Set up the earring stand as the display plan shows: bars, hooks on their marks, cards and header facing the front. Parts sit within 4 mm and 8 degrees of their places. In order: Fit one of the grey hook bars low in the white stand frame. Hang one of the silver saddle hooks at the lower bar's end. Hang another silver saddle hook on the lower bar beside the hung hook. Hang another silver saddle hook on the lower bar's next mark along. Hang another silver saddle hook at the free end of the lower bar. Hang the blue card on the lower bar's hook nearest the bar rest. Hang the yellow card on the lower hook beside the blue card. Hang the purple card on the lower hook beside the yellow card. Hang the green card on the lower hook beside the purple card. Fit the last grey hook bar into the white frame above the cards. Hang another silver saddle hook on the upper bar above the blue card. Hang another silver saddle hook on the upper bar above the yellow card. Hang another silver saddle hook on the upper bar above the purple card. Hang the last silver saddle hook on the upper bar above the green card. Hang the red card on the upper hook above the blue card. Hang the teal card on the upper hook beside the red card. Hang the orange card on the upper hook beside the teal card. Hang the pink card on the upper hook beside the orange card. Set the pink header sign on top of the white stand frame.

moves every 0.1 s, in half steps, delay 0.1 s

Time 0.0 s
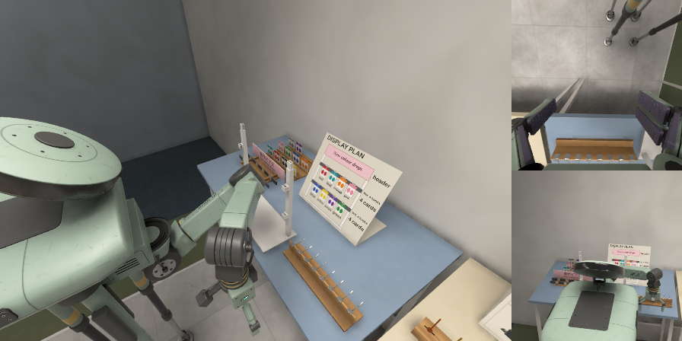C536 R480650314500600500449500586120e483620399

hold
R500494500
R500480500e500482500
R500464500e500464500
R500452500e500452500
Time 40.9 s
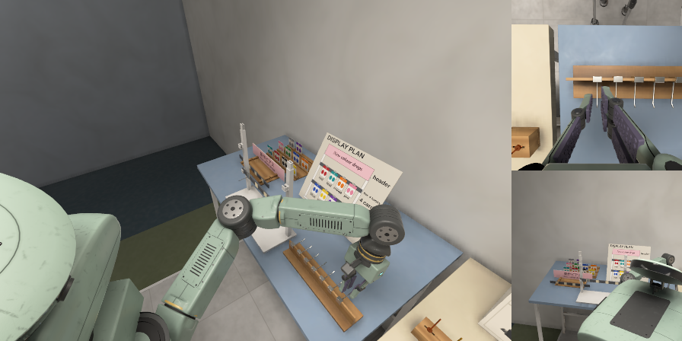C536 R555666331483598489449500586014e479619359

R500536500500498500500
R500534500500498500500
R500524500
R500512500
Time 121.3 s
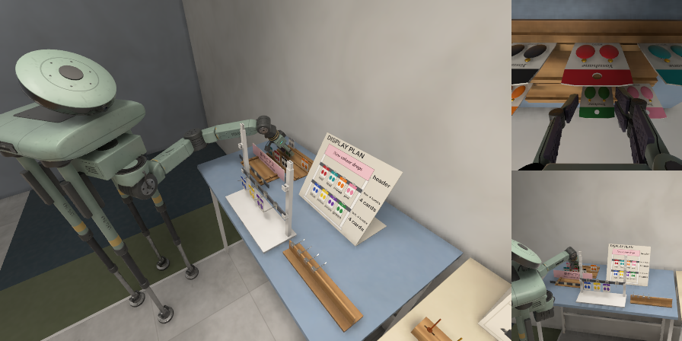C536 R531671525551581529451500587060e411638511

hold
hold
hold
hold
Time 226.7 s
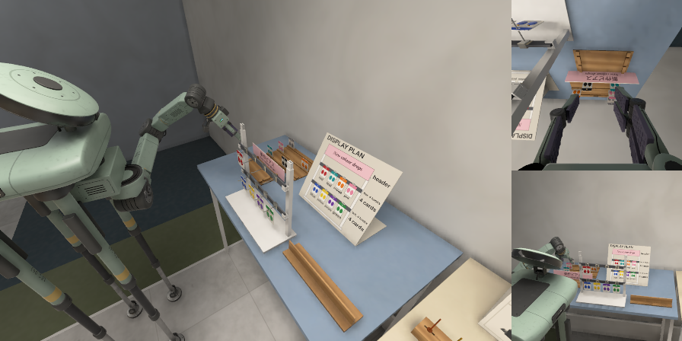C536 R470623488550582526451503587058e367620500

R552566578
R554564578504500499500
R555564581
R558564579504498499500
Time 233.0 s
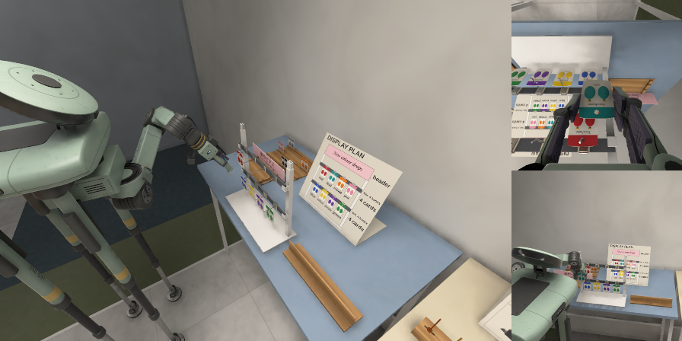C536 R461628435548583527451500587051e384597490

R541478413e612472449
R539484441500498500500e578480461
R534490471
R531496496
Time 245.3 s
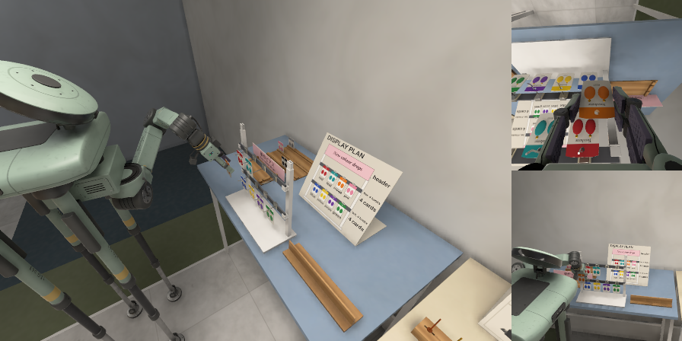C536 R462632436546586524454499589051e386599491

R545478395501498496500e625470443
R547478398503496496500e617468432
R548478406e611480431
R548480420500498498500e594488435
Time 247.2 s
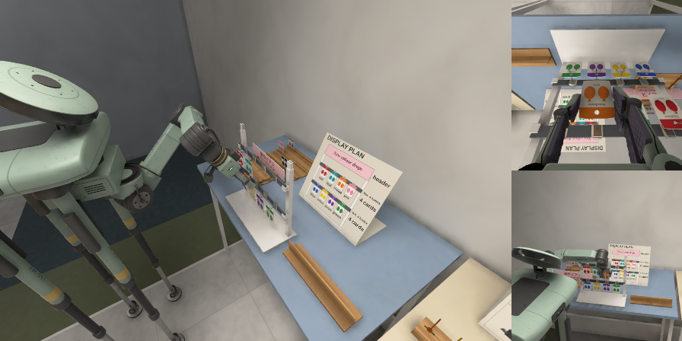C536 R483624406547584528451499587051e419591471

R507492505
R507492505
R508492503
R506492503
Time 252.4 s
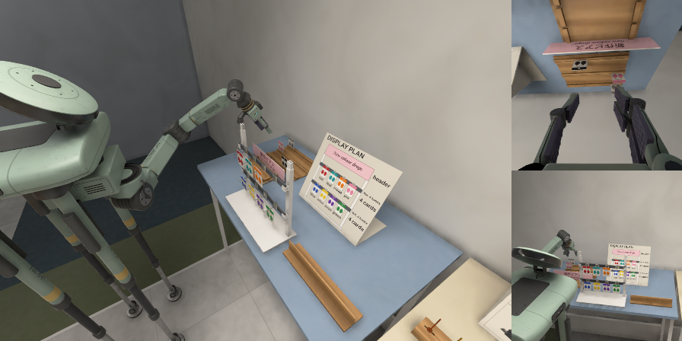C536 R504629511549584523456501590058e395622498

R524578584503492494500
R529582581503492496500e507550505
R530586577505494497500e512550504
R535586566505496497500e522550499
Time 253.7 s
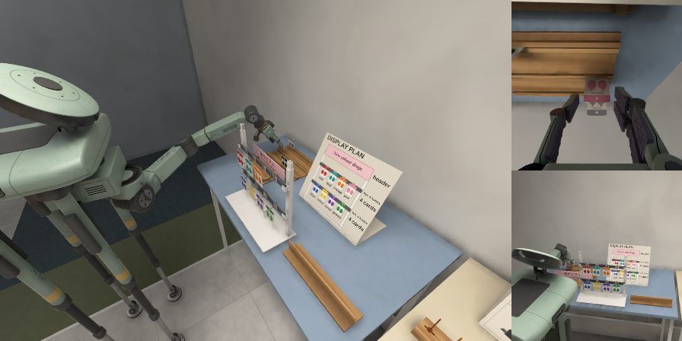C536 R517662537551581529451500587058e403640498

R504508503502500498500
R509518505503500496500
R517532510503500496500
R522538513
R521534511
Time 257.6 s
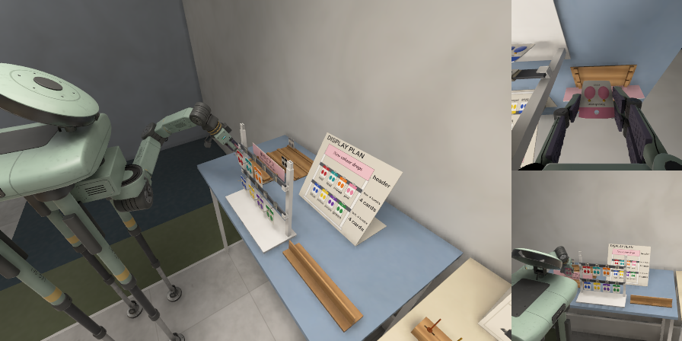C536 R464636475545585527454496589051e365621500

R472486387495504503500
R482488386
R496488384
R507486382
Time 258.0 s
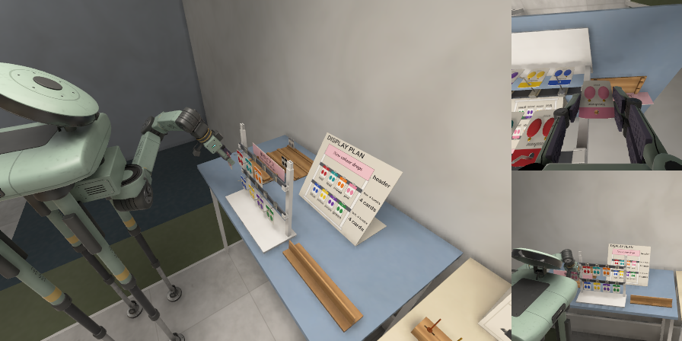C536 R460633452545586525455497589051e373611497

R518486385496500499500e589448468
R528486387e594448461
R536486388498500498500e598446449
R541484395499498496500e601454444
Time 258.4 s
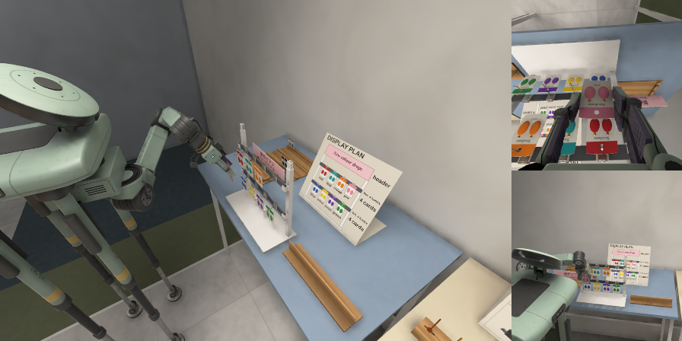C536 R464631431544586524455498589051e387602492

R545484395499498496500e616476440
R549484396499498496500e625490433
R553484396e616492423
R554484401501496496500e595482416
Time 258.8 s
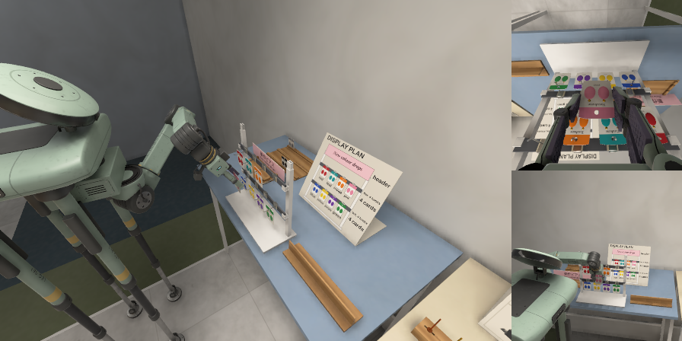C536 R475627407546585525453499588051e416594474

R555484409501496496500e589494416
R556486417501496496500e576498420
R548490444e546500444
R536494471
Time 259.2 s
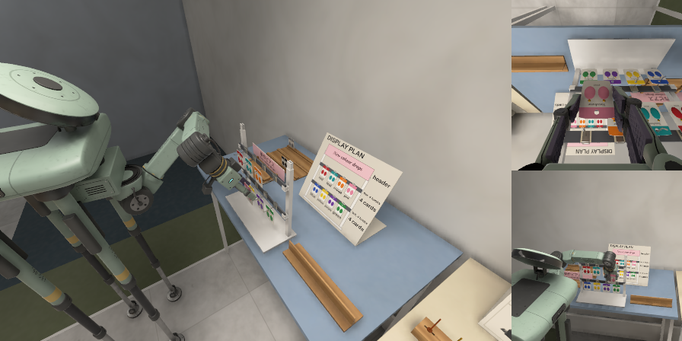C536 R486625391546584528450499587051e431593458

R529496496
R527500510498500498500
R519500511
hold
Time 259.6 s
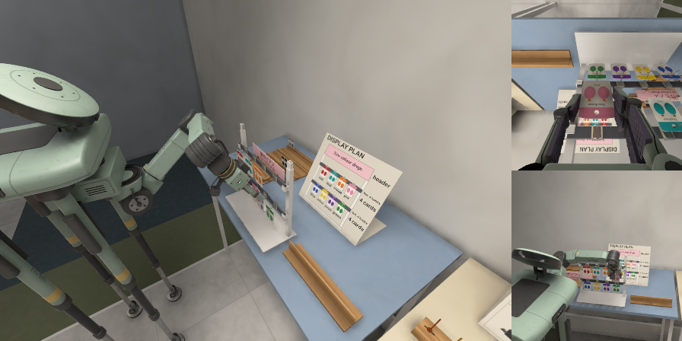C536 R491624391547584527450500587051e432593457

hold
hold
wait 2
R502496500
R506494503
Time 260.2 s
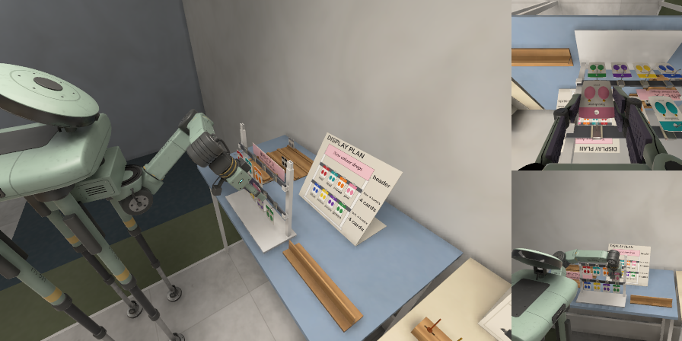C536 R491624391547584527450500587051e432593457

R506492503
R505494505
R506492503
R507492505
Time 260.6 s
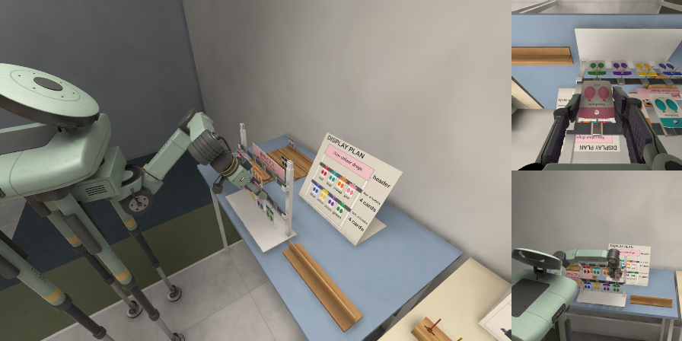C536 R492623392547584527450500587051e432593457

R508494503
R505494505
R508496503
R509498505
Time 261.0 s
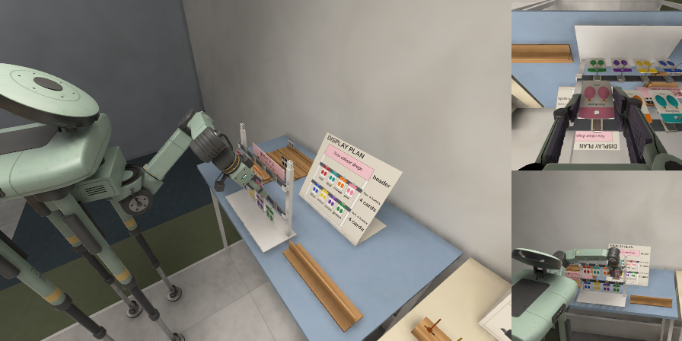C536 R493621392547584527450500587051e432593457

R511502506
R509504505
R509506505
R509506505
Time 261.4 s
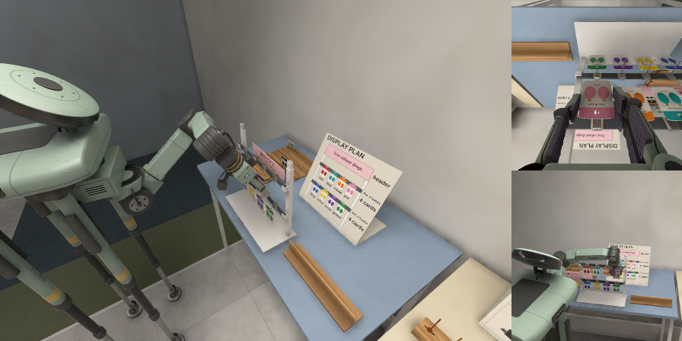C536 R495622393547584527450500587051e432593457

R509504505
R509500505
R511500506
R511500506
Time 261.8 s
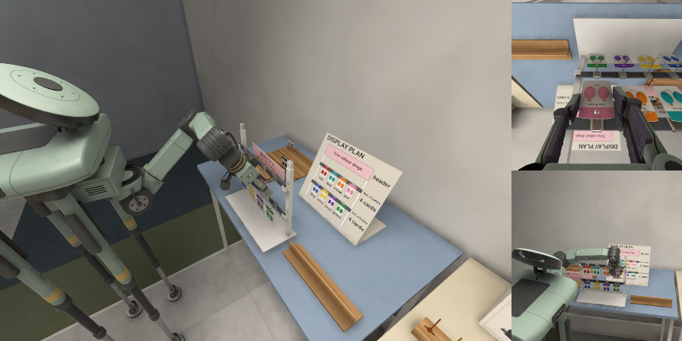C536 R497622394547584527450500587051e432594458

R511500506
R509500505
R509500505
R509500505
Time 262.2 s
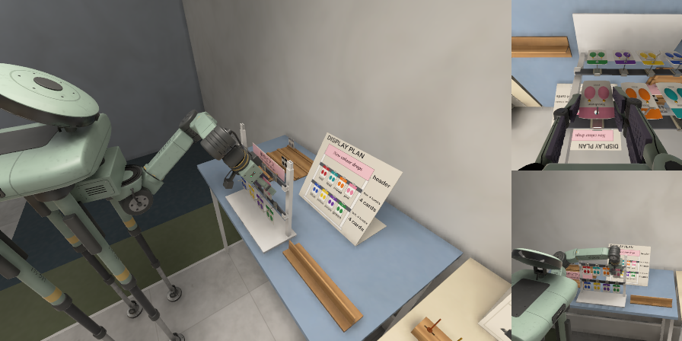C536 R500622396547584527450500587051e432594458

hold
hold
hold
R500500500500500500510
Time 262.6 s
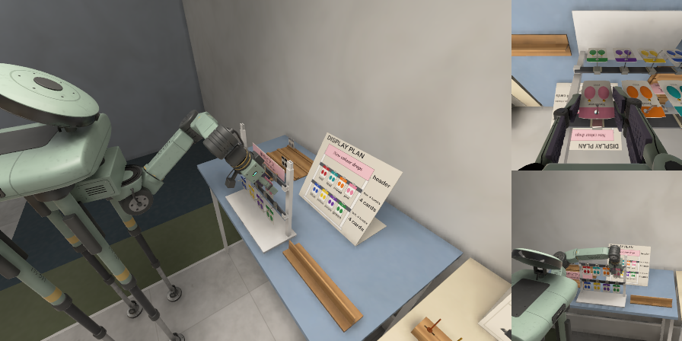C536 R501622396547584527450500587051e432594458

R500500500500500500507
hold
hold
R496496499
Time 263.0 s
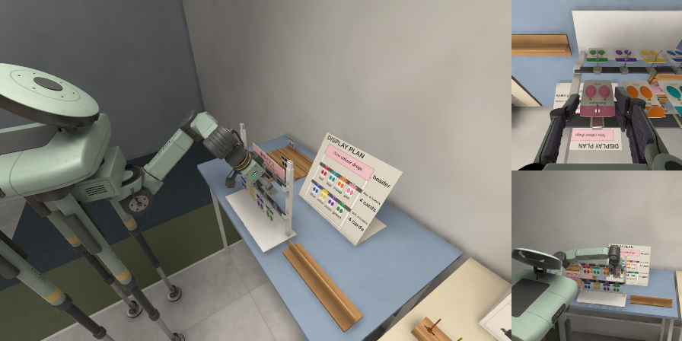C536 R501622396547584527450500587058e432594458

R491484495
R483470490
R476456486
R475456488
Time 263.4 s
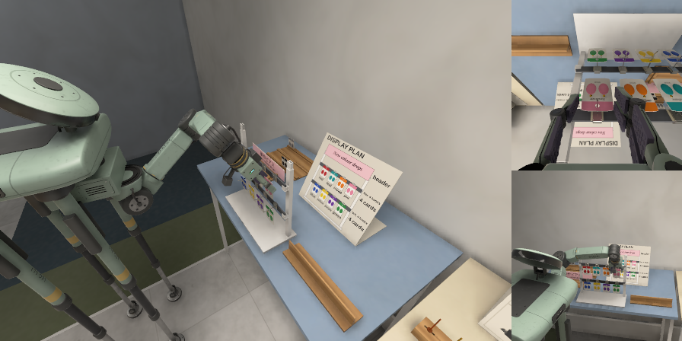C536 R498618395547584527451500587058e432593457

R484464498498498500500
R496472516492494501500
R506470545482488501500e489514533
R514468573472482500460
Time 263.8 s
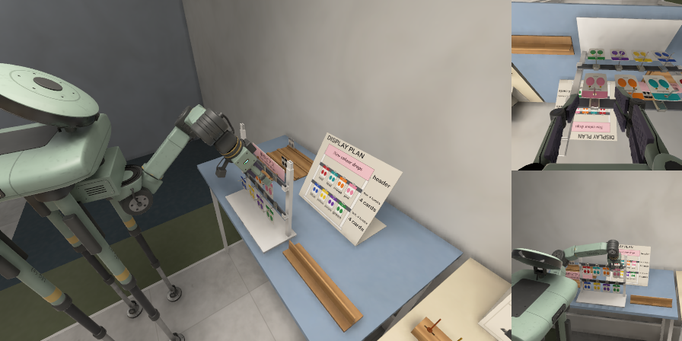C536 R496610398546586523447505585058e429591458

R521470592465476501460
R526476603461472503460
R529484607457468504463
R529500609457464506500
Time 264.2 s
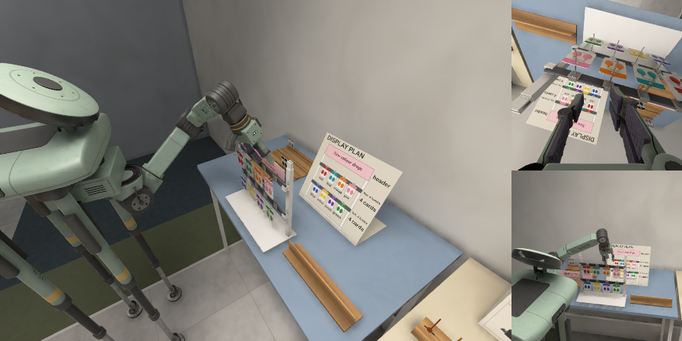C536 R500605415542590510434523572039e425595467

R528520603456462508500
R526536603456460512500
R522548600458462512500
R518548600462464513500
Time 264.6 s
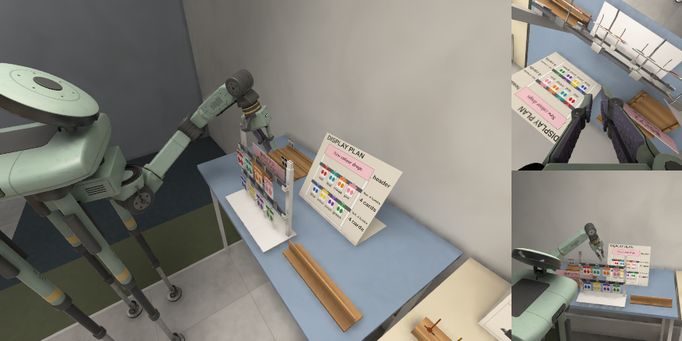C536 R506611439535593489415536537014e421608480

R512542601462466515500
R507536606462468515500e473530531
R501530607464470513500e474522527
R497526607466472511500e477524523
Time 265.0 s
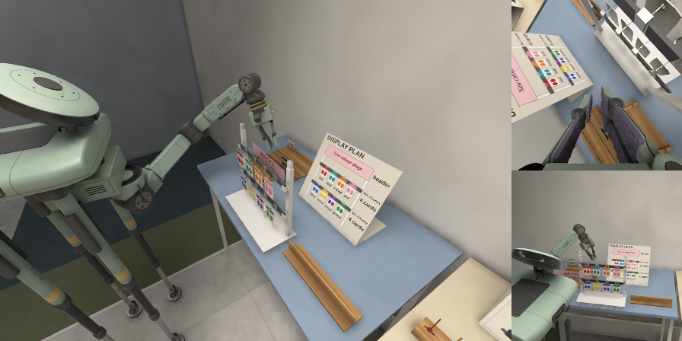C536 R508619460530591471406533507014e416615486

R495528606466472511500
R491538604468472514500
R488548601468472514500
R487558595468472514500
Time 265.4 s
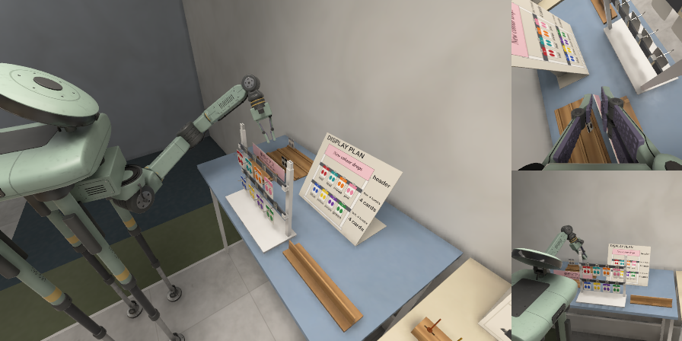C536 R506625479529586457404525484014e414620489

R486568587468472512500
R485576577470474512500
R482580572470476512500
R483578564472478510500
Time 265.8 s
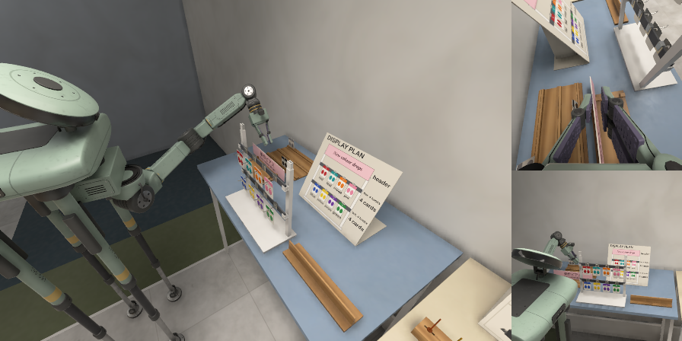C536 R503639496531577444408510462014e411629493

R487564547481484507500
R492548527489490505500
R496538512
R499528504
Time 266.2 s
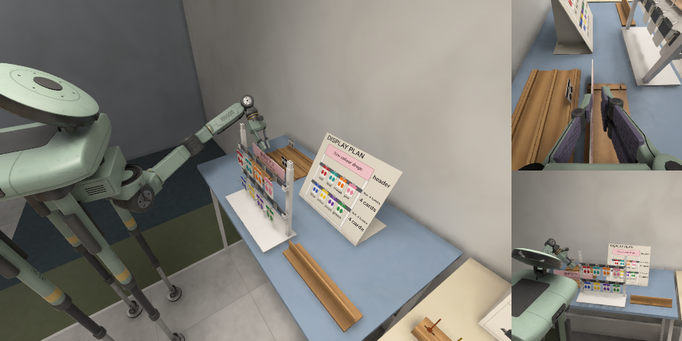C536 R500652505534570438412500452014e409638495

hold
hold
hold
hold
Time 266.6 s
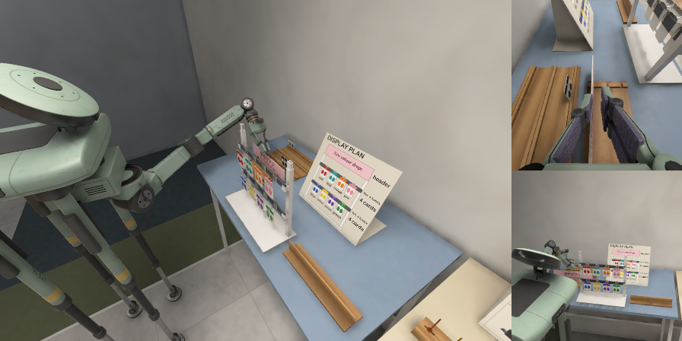C536 R501654505534571438412500452014e409639495

hold
R506506503
R511516506
R513530506
R511540506
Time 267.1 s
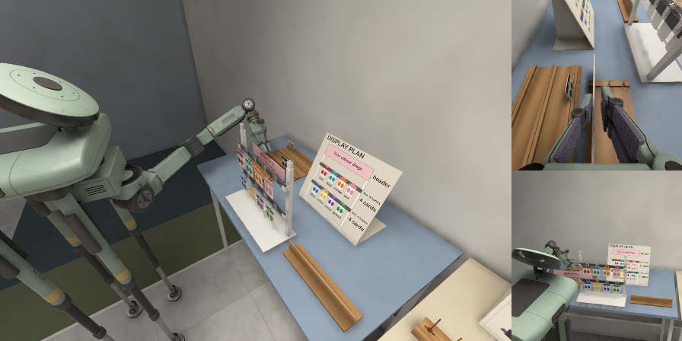C536 R502657506534571438412500452014e411640494

R507546505
R504546503
R500540500
R500528500
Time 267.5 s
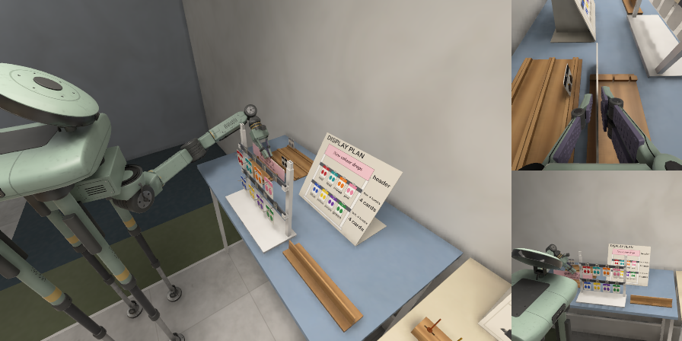C536 R503665507534571438412500452014e411643494

R498514500
hold
hold
R502500500500500500486
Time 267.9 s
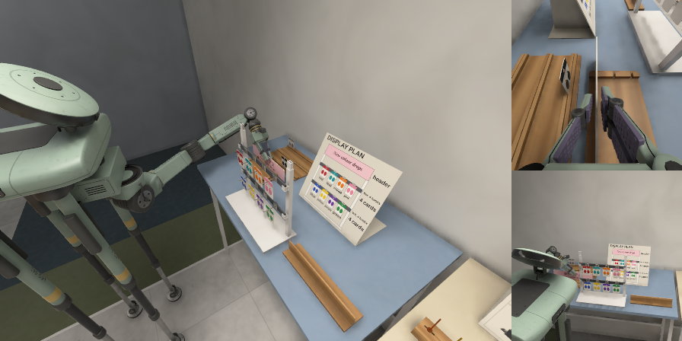C536 R503668506534571438412500452014e410646495

hold
R500500500
hold
hold
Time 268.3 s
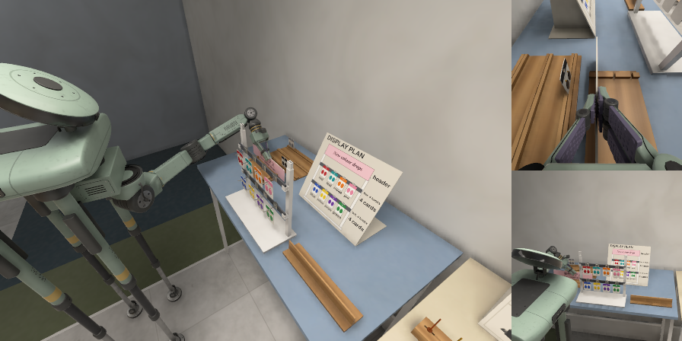C536 R503668506534571438412500452003e410646494

hold
hold
hold
R500486500
R500470500
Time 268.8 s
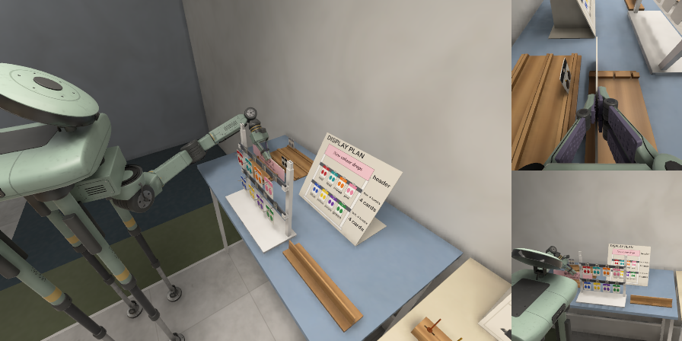C536 R503668507534571438412500452002e410645494

R500448498
R499432492
R502414474
R502406454
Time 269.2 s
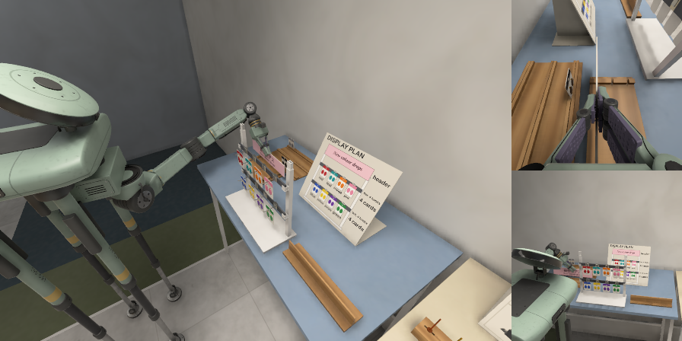C536 R503656506534571438412500452002e411638494

R503404436502500498500
R500408427
R499414423
R501416421
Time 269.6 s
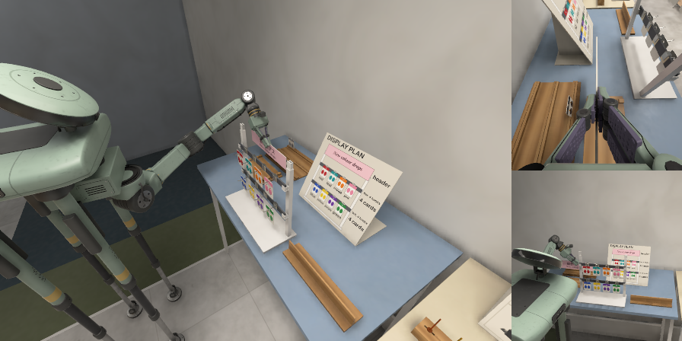C536 R504637492535572440412502452002e409632494

R501414419500500500500
R499414421
R499412423
R498414425498500498500
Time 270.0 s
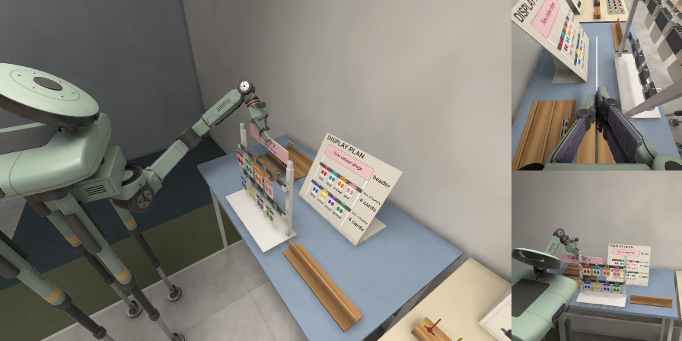C536 R504622478535572440413502451002e409626493

R498410425501500496500
R498410427
R500408427503500496500
R500412427503500496500
